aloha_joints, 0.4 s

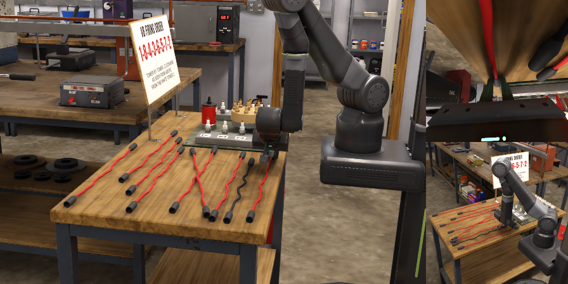R joints -40 54 126 -49 46 0, 328 14 17, -1 -71 -70, 100 -2 0, 16. Torso joints 498. Base. Camera 190 1677 576, 19 -94 -30, -98 -20 2
[-0.703, 0.936, 2.201, -0.847, 0.797, -0.007, 0.15, 0.498, 0.000, 0.000, 0.000]

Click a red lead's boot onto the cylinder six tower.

[-0.561, 0.744, 2.195, -0.646, 0.842, -0.197, 0.00, 0.498, 0.000, 0.000, 0.000]
